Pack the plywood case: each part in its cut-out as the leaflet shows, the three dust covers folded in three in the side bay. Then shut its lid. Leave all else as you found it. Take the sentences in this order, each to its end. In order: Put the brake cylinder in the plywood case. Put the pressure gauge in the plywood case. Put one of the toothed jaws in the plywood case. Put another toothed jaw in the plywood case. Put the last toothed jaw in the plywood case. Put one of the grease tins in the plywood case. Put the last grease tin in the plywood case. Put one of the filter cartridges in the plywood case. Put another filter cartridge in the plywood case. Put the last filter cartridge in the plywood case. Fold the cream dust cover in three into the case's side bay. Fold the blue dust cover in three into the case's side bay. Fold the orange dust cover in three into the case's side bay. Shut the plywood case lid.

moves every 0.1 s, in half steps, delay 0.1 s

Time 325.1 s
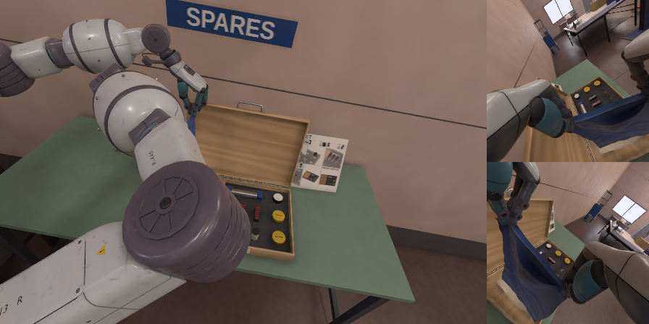C542 R462626388500600500600500508000t520547653i530559654m508558653e493561287 L467614440499600500400499508000t521448653i530437655m505442653e338585413

hold
hold
hold
R498500499
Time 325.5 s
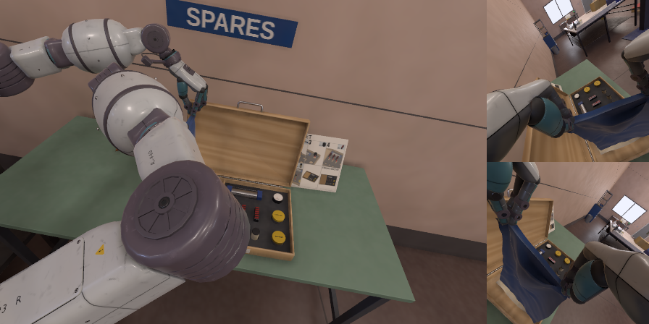C542 R462626388500600500600500508000t520547653i530559654m508558653e493561287 L467614440499600500400499508000t521448653i530437655m505442653e337585413

hold
hold
hold
hold
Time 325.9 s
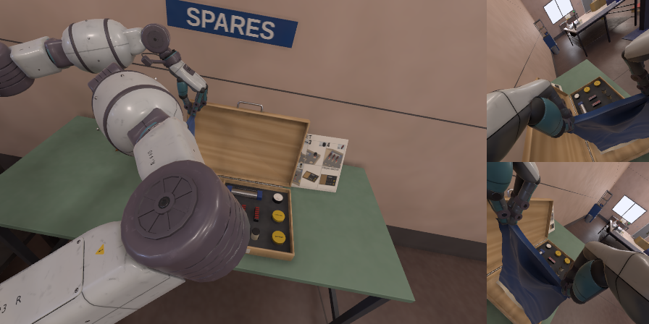C542 R462626388500600500600500508000t520547653i530559654m508558653e493561287 L467614440499600500400499508000t521448653i530437655m505442653e337585413

hold
hold
hold
hold
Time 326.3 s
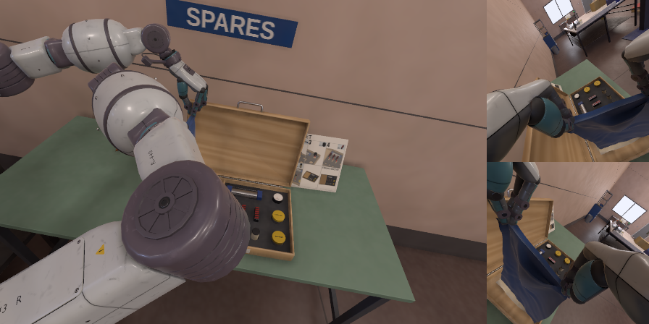C542 R462626388500600500600500508000t520547653i530559654m508558653e493561287 L467614440499600500400499508000t521448653i530437655m505442653e337585413

hold
hold
hold
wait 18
R499518502497498500500 L492516504501498498500
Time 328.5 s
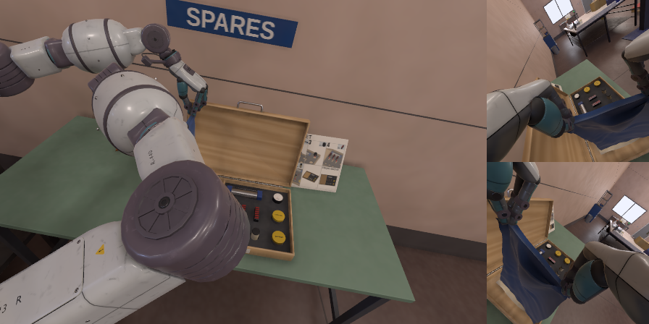C542 R462626388500600500600500508000t520547653i530559654m508558653e493561287 L467614440499600500400499508000t521448653i530437655m505442653e337585413

R499536504497496500500 L483532507501496498500e470508511
R500546507500494500500e505516506 L479540509498494499500e463510513
R500544507500494500500e506514505 L479538509498494499500
R499542504500494500500e505514506 L478536506501494498500
